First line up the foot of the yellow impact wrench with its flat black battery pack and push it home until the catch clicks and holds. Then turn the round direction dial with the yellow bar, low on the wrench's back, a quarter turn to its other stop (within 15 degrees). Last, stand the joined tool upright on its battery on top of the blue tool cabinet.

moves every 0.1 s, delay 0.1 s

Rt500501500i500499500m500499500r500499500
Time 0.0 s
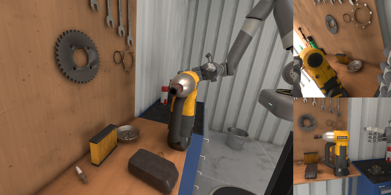C517 R562516426410507457464543583152t500408676i530590678m500590678r470590678e650419431

R499499498501499500500t500509500i500491500m500491500r500491500
R498499495503496499500t500512500i500488500m500488500r500488500
R496498490507493499500t500511499i500489499m500489499r500489499
R493496485510491499500t500502501i500501500m500501500r500501500
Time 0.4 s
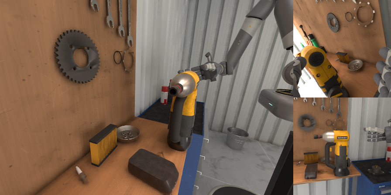C517 R561516424413510453460539583136t500419676i530578678m500578678r470578678e650418429

R492495482511489498500t500514503i500494502m500494502r500494502
R491495480512487498500t500500499i500498500m500498500r500498500
R491495480512487498500t500501498i500497499m500497499r500497499
R491494480512487497500t500501500i500500499m500500499r500500499
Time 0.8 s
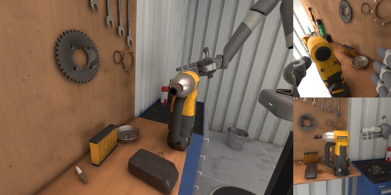C517 R557514415423522440445526580129t500423677i530575679m500575679r470575679e652415423

R491494480513487497500t500520502i500491501m500491501r500491501
R491494480513487498500t500505501i500497501m500497501r500497501
R491495480512487498500t500495498i500502499m500502499r500502499
R491495480512487498500
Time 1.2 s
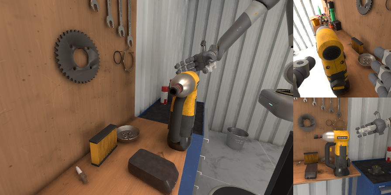C517 R553512406437537432431514571119t500430678i530572679m500572679r470572679e654414417

R491494479513487498500i500504499m500504499r500504499
R490494479513487498500
R491495480512487498500
R491495481511488498500
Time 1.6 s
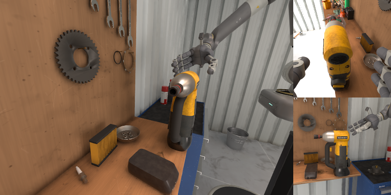C517 R549510397453553429418504557131t500422676i530576678m500576678r470576678e654413414

R493495484510490499500
R495497488507492499500
R497498493504496499500
hold
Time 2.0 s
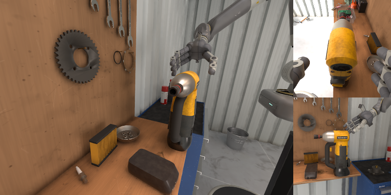C517 R547509391463562430412500547131t500422676i530576678m500576678r470576678e652414412

hold
R500500499t500501500i500499500m500499500r500499500
R497505494t500511500i500491500m500491500r500491500
R494511488t500513500i500488500m500488500r500488500
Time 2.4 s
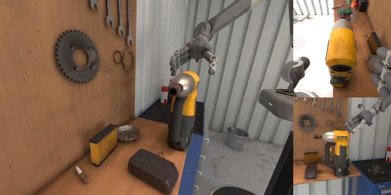C517 R547509390463562431412500547126t500424676i530574678m500574678r470574678e652414412

R492515483t500510500i500488500m500488500r500488500
R490516481t500506500i500488500m500488500r500488500
R490517480t500504500i500488500m500488500r500488500
R490518479t500505500i500488500m500488500r500488500
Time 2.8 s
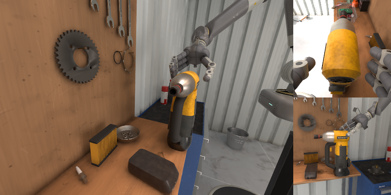C517 R542516382463562430412500547101t500434676i530558678m500558678r470558678e646416413

R490518480t500507500i500488500m500488500r500488500
R491516481t500509500i500488500m500488500r500488500
R493512485t500510500i500488500m500488500r500488500
R496508489t500510500i500494500m500488500r500501500
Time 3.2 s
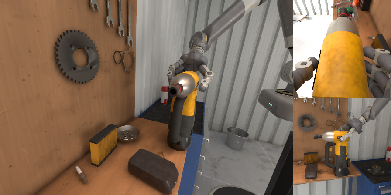C517 R538523374463562431412500547078t500442676i530545678m500544678r470548678e639418414

R499505494t500510500i500502500m500488500
Rt500511500m500501500
Rt500505500i500496500m500497500r500496500
Rt500517497i500486498m500486497r500487499
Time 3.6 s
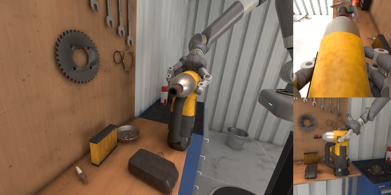C517 R537525373463562431412500547069t500451676i530546678m500543679r470550678e638418414

Rt500529493i500477496m500476495r500479497
R502500499500499500500t500534491i500477496m500475494r500478497
Rt500536490i500475495m500474494r500476496
hold
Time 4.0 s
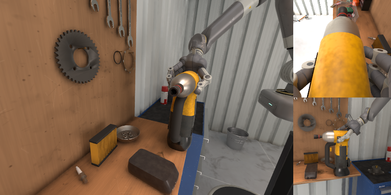C517 R537525373463562431412500547065t500453676i530543678m500540678r470547678e638418414

R501498500
R501492500
R502484500
R501473500t500536490i500477496m500477495
R501464501
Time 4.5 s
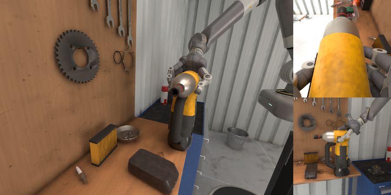C517 R537523372463562431412500547064t500452676i530542678m500540678r470546678e641417413

R501458501500503500500
R499461499500506500500
R494468494500510501500
R491478489499515500500
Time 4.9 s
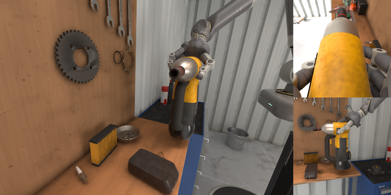C517 R536508372459562433415500553064t500453676i530543679m500540678r470547678e650414408

R487484486499520500500
R486489484500523501500
R485492484500525501500
R485495485500525500500
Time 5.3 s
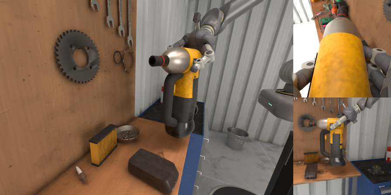C517 R528504365440562449435500576064t500453676i530543679m500540679r470547678e656412402

R490495490500518500500
R495494495501510501500
R498494498501507501500
R499494498500507501500
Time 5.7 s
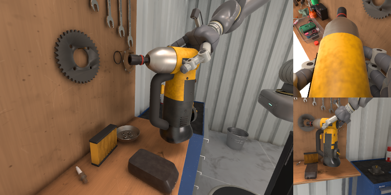C517 R523505360430562465455500589064t500453676i530543679m500540679r470546678e656412400

R499495497500506500500
R499496497500506500500
R498496498500506500500
R498495498500506501500
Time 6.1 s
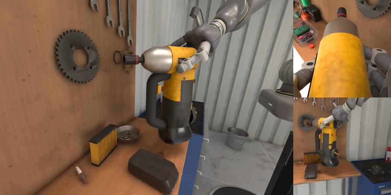C517 R521505359427562472464500593064t500453676i530543679m500540679r470546678e655412398

R499495497500505501500
R500497498500504500500
R501497500500504499500
R501495501500504500500
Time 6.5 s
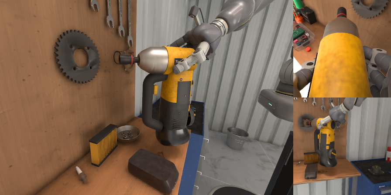C517 R519505357425562477471500596064t500453676i530543679m500540679r470546678e654413394

R500493500500504501500
R500493499500504501500
R500495499499504500500
R499497500499504499500
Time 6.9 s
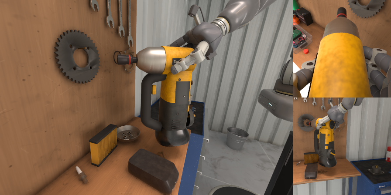C517 R518505356424562481476500597064t500453676i530543679m500540679r470546678e655413388

R499497501500503500500
R500494500500503501500
R500493499500503501500
R500494498500503500500
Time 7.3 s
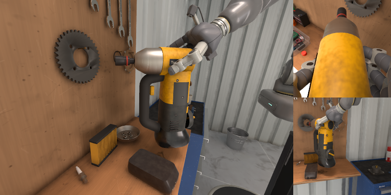C517 R517505355423562485481500598064t500453676i530543679m500540679r470546678e656414382

R500496499500504500500
R499496499500504500500
R499494499500503500500
R500492499500503501500
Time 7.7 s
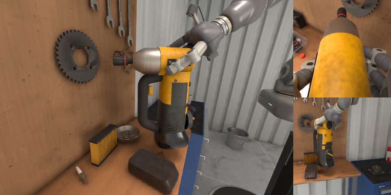C517 R516506354422562489486500599064t500453676i530543679m500540679r470546678e656416374

R498494497500507501500
R493495492500512500500e502519449
R490495486500515500500e502528439
R489494486500517501500e502536436
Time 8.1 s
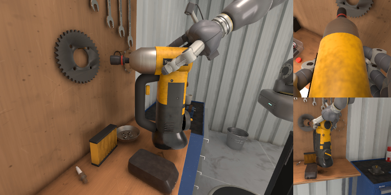C517 R513506352422562500500500600064t500453676i530543679m500540679r470546678e657423355

R489493488500517501500e500541440
R489492488500518501500e495543448
R488493487500518501500e489542457
R487493487500518501500e484544463
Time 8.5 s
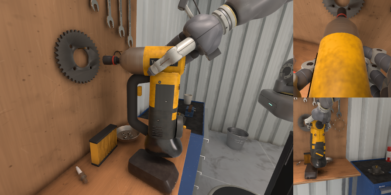C517 R507506346425562521527500596064t500453676i530543679m500540679r470546678e655442331

R488493488500516501500e482540472
R491493490501513501500e482533481
R494492493500510501500e484524488
R497492495500507501500e488515494
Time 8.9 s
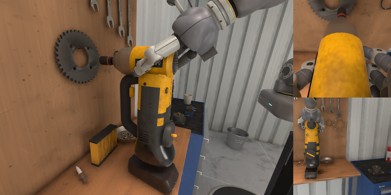C517 R501506342432562538548499588064t500453676i530543679m500540679r470546678e646458322

R499493497500504501500e493508498
R502495500e497503499
R503496501e501499500
R504497500e501498500
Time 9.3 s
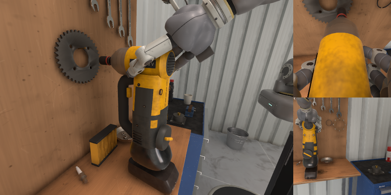C517 R499507341434562542553499585064t500453676i530543679m500540679r470546678e644461321

R504497500e501498500
Re501498500
hold
hold
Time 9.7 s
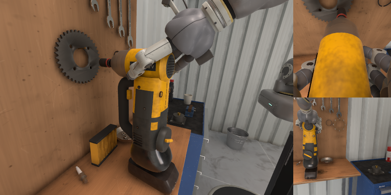C517 R500508341434562542553499585064t500453676i530543679m500540679r470546678e645461320

hold
R504496501500500501500
R504499502500501501500
R504501502500501501500
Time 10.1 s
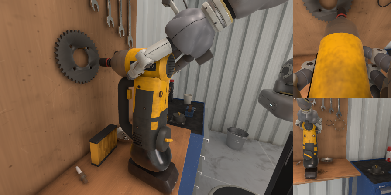C517 R500509341433561542553499585064t500453676i530543679m500540679r470546678e645462320

R504501502500501502500
R504500502
R504499501
R503497500
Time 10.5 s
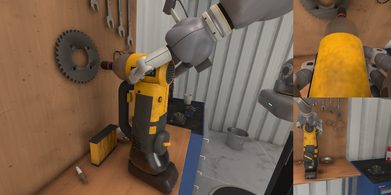C517 R500512342433560543554500584064t500453676i530543679m500540679r470546678e645464319

R503495500499500500500
hold
R504493500
hold
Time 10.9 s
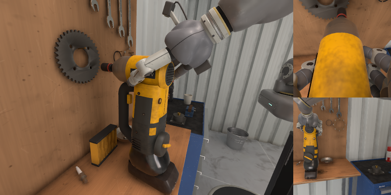C517 R500512342433561543554500584064t500453676i530543679m500540679r470546678e645464319

hold
R504493500
R505492501
hold
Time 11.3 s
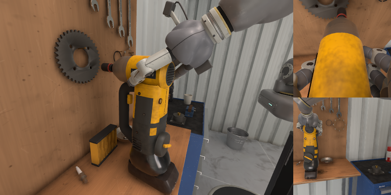C517 R500512342433561543554500584064t500453676i530543679m500540679r470546678e646464319

R504492500
hold
hold
R503495500
R503496500
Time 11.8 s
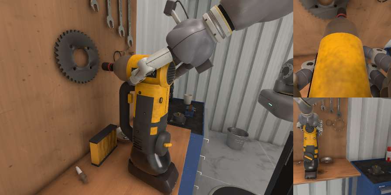C517 R500512342433561543554500584064t500453676i530543679m500540679r470546678e646464319

R503496500
R503496500
R503497500
R503500500
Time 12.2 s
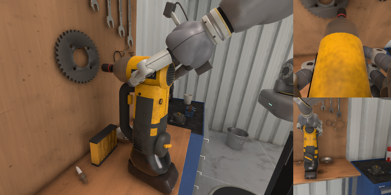C517 R500513342433560543554500584064t500453676i530542679m500540679r470546678e646464318

R503503500
R503506500
R503509500
R502512500
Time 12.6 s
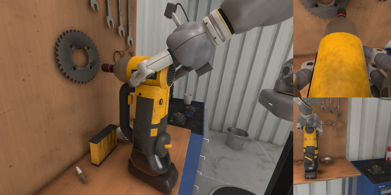C517 R501513342432560543554501584064t500453675i530542679m500540678r470546678e646465318

R502514500
R502516500
R502517499
R502517499
